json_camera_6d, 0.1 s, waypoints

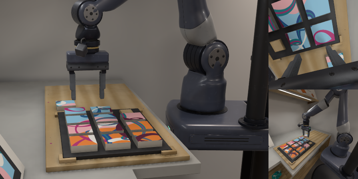R -130 14 1020, -2 97 24, -97 4 -24, 67. Camera 338, 2 -97 -25
{"arm": {"position": [-0.130, 0.014, 1.020], "rotation": [0.242, 0.240, -0.940, -0.970, 0.040, -0.240], "gripper": 0.067}}

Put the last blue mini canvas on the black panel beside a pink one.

{"arm": {"position": [-0.199, 0.008, 1.072], "rotation": [0.251, 0.240, -0.938, -0.968, 0.043, -0.248], "gripper": 0.067}}
